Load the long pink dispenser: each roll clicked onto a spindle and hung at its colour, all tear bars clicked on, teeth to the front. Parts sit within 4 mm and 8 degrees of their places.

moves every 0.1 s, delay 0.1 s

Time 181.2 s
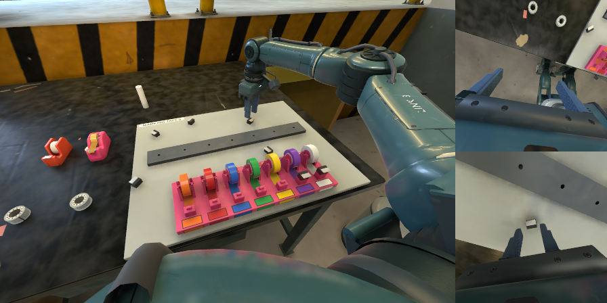C545 R523586392499600500438500422037e567529331 L400524257499600500593501537110e393487184 E478545

R500506500
R500512499500499500500
R500516499
R500515500500500500493
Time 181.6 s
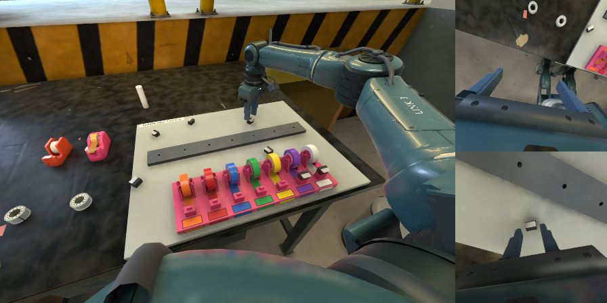C545 R523591392499600500439500421037e567531331 L400524257499600500593501537110e393487184 E478545

R500512500
R500508500
hold
R500501500
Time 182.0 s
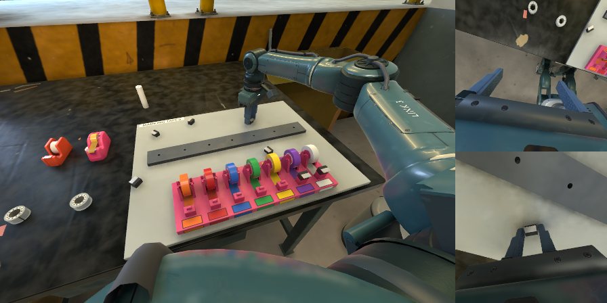C545 R523594392499600500438500421030e567533331 L400524257499600500593501537110e393487184 E478545

R500500500500500500470
hold
R500500500
hold
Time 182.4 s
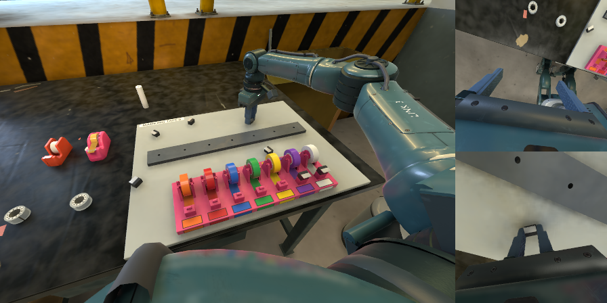C545 R523594392499600500438500421024e567533331 L400524257499600500593501537110e393487184 E478545

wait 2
R498495496500501500500
R496489490500503500500
R492482476500507500500e519486494
R488478462500509500500e522483494
R485474452500510500500e524483492
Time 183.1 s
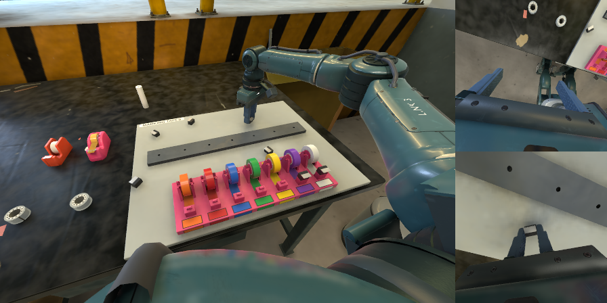C545 R521589385499600501433500426024e574529329 L400525257499600500593501537110e393488184 E478545

R483474447499509500500e520485492
R482474444499509500500e515485493
R481476443499509500500e510486494
R481478443499508500500
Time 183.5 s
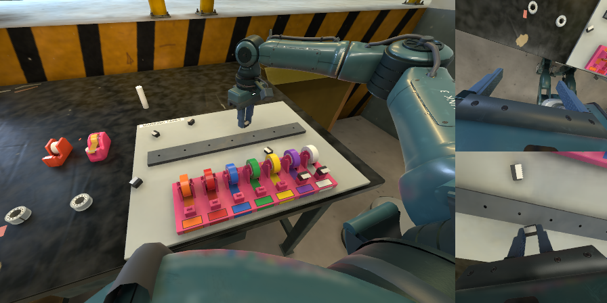C545 R514579363500600501424500435024e581522326 L400525257499600500593501537110e393488184 E478545

R481479442499508500500
R481481442500508500500
R481482441500508501500
R481486440499508501500e488485500
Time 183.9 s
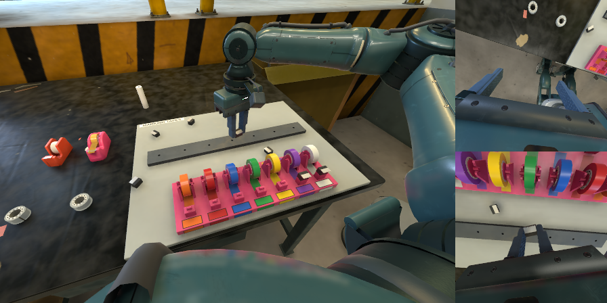C545 R506571339500600501417500444024e580518325 L400524257499600500593501537110e393487184 E478545

R480490439499509500500e483482501
R480497439500510500500
R481506441500511500500
R484519449499512500500
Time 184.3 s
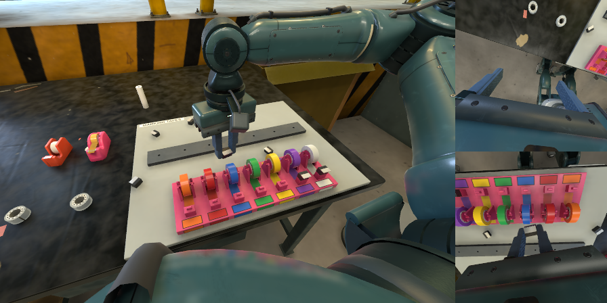C545 R499568313499600502410500456024e571511326 L400524257499600500593501537110e393487184 E478545

R488529462499511501500
R494529478499508501500
R498522491500505500500
R499512497500503500500
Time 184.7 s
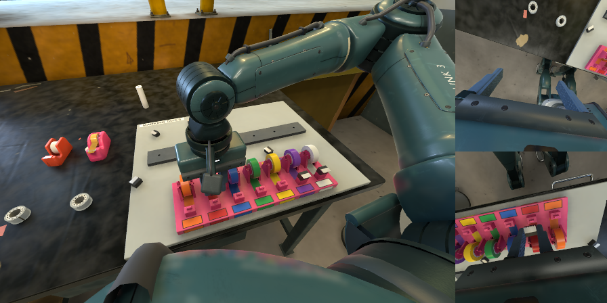C545 R495578300499600501405500469024e563514329 L400524257499600500593501537110e393487184 E478545

hold
hold
hold
R500502501499500500500
R500505501
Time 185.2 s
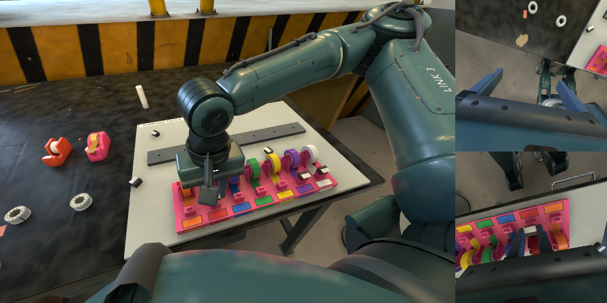C545 R495580300499600501404500471024e563514329 L400524257499600500593501537110e393487184 E478545

R500507500
R500507500
R500508500
R500508500e499501501
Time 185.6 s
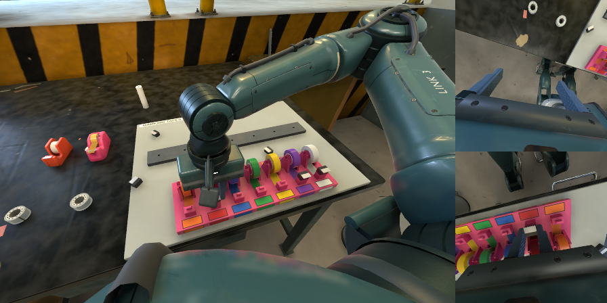C545 R495583300499600500404499471024e563516329 L400524257499600500593501537110e393487184 E478545

R500509500e499501501
R500508500
R500507500
hold
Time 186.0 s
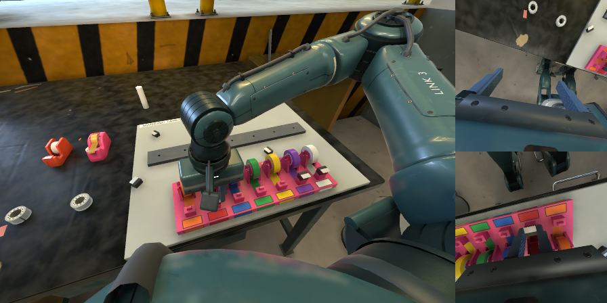C545 R494585300499600500404499471024e562516330 L400525257499600500593501537110e393487184 E478545

R500505500
R500503500
R500502500
hold
hold
R500500500
R500499500
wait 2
R500499500500500500513
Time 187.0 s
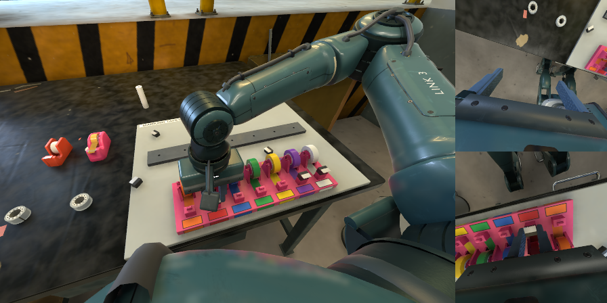C545 R495585300499600500404500471024e563516329 L400524257499600500593501537110e393487184 E478545

hold
hold
hold
R500495500
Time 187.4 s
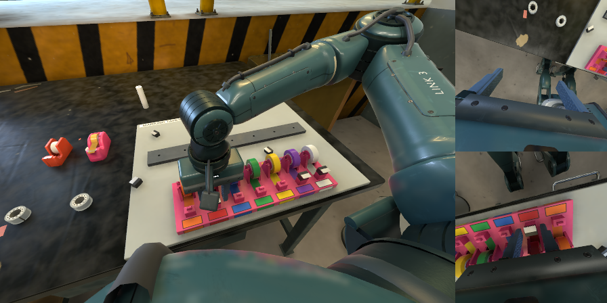C545 R495585300499600500404500471037e563516329 L400524257499600500593501537110e393487184 E478545

R500488500
R495477502
R485467506
R469469511500493500500
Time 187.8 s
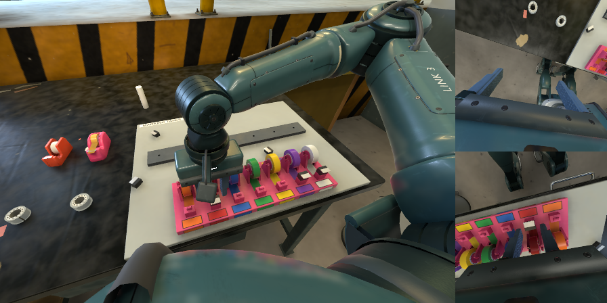C545 R492576301499600500404499471037e562512328 L400524257499600500593501537110e393487184 E478545

R452483516500480500500
R442499520500470500500e449506501
R439508521500467500500e446512499
R439513521500466501500e447516496
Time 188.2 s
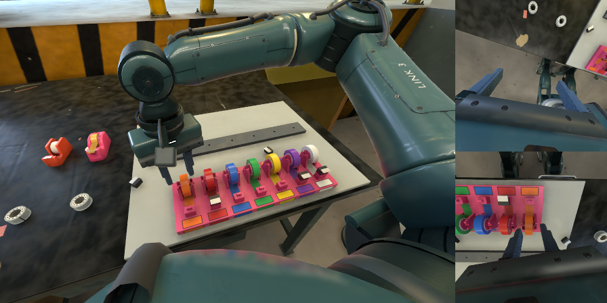C545 R470572308500600500421500439037e543513328 L400524257499600500593501537110e393487184 E478545

R439517521500465501500e446519492
R443522521501470501500e447519488
R448526518501478500500e452521485
R459526514501486501500
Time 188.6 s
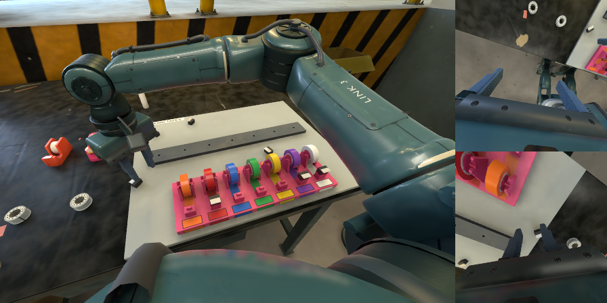C545 R446580316500600499453499412037e521521324 L400524257499600500593501537110e393487184 E478545

R475522509
R489515505501498501500
hold
hold
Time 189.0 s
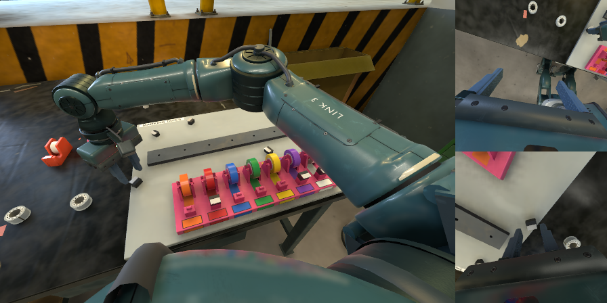C545 R439587318499600500458500409037e514526321 L400524257499600500593501537110e393487184 E478545

R500501500
hold
hold
R501506499
R502512499
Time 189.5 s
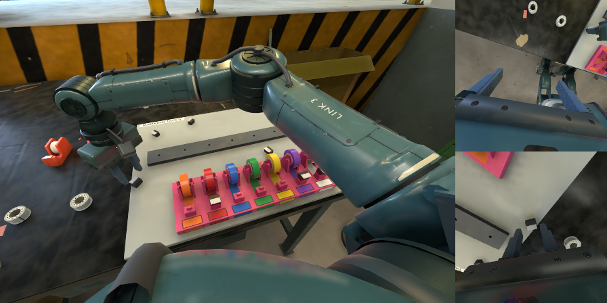C545 R439587318499600500458500409037e515526321 L400524257499600500593501537110e393487184 E478545

R502515499
R501515500500500500493
R500512500
R500508500
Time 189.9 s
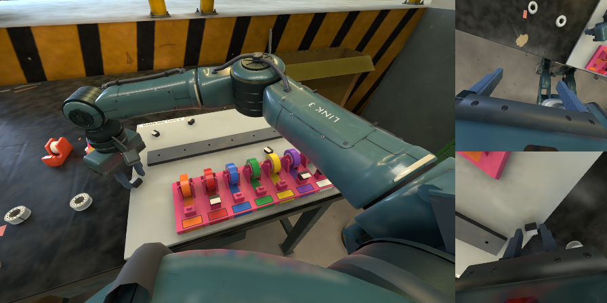C545 R440593318499600500458500409030e515530322 L400524257499600500593501537110e393487184 E478545

R500504500
hold
hold
R500500500500500500470
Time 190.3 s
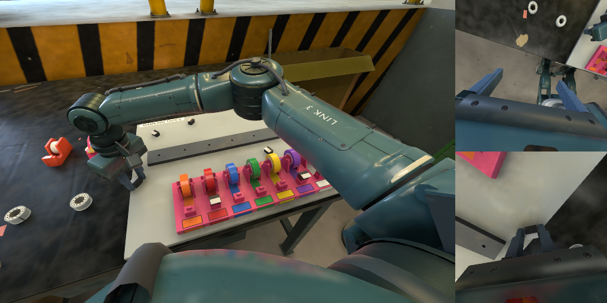C545 R440595318499600500458500409030e515530322 L400524257499600500593501537110e393487184 E478545

hold
hold
hold
hold
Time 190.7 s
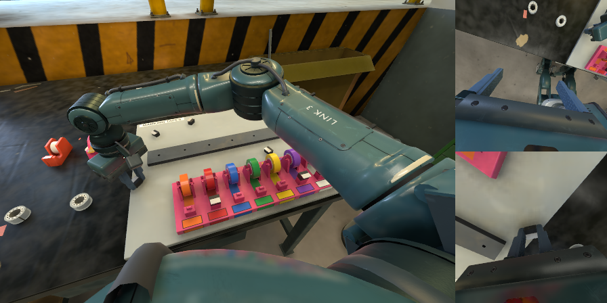C545 R440595318499600500458500409024e515530322 L400524257499600500593501537110e393487184 E478545

hold
R500496499500496500500
R502492498500490500500
R508487495500479500500
R515483492500469500500e516489507
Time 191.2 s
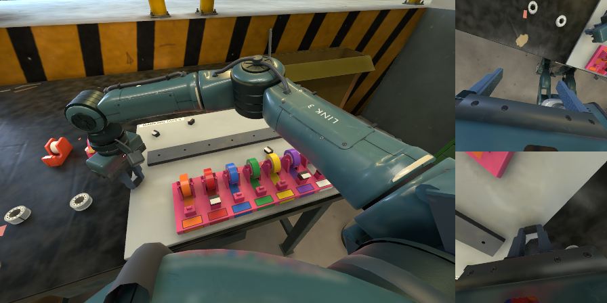C545 R441592317499600500473500404024e516529322 L400524257499600500593501537110e393487184 E478545

R523478488500461500500e521484509
R528475485500458500500e524483509
R532474482500457499500
R535475480500458499500
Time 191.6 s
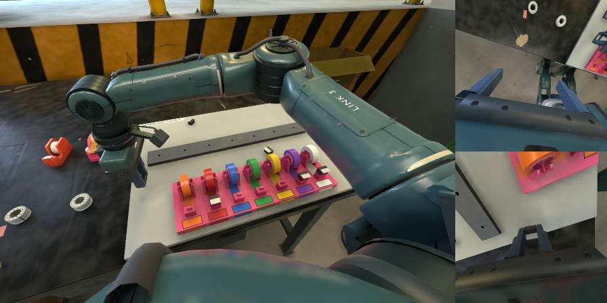C545 R452582311499600501531501405024e526522326 L400524257499600500593501537110e393487184 E478545

R536476479500458499500
R537478480499457499500
R536483480499457499500e526494505
R535488480499456500500e527497505
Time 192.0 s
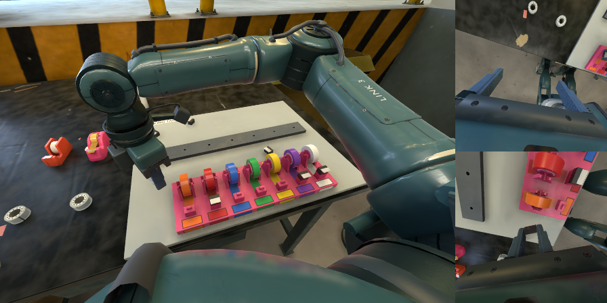C545 R467573303499600500581501441024e538519329 L400524257499600500593501537110e393487184 E478545

R531496482500455500500e522501504
R527504485500455499500
R521513489500457499500
R514519492499462500500
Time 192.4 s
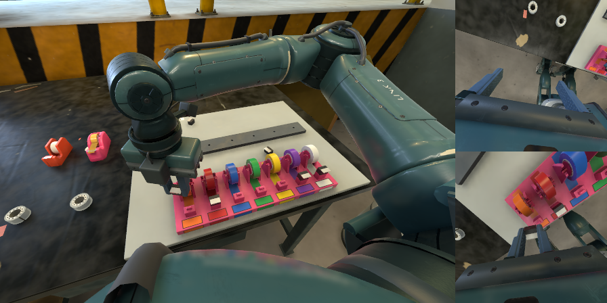C545 R479574296499600501600501500024e546522331 L400524257499600500593501537110e393487184 E478545

R508519496499472500500
R503514498500483500500
R501508499500491500500
hold
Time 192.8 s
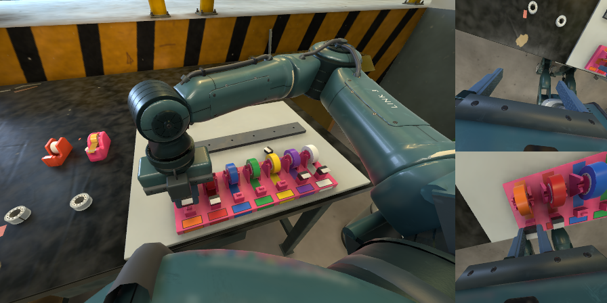C545 R481580295499600500596501530024e547527332 L400524257499600500593501537110e393487184 E478545

hold
hold
R500503499
R500506498501501500500
R500507498
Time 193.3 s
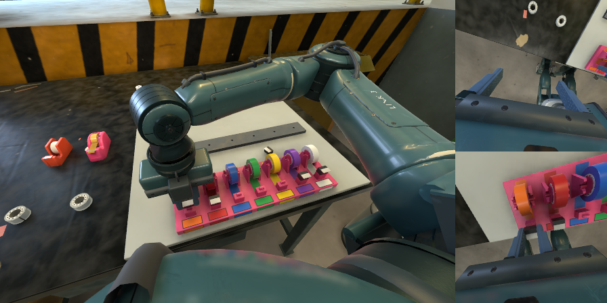C545 R481582295499600501596501529024e547527332 L400524257499600500593501537110e393487184 E478545

R500506500
R500507500
R500508500
R500509500
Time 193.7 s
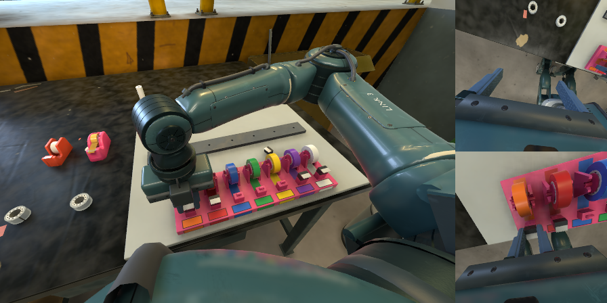C545 R481585295499600501596501529024e547529332 L400524257499600500593501537110e393487184 E478545

R500509500
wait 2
R500505500
R500503500
R500502500
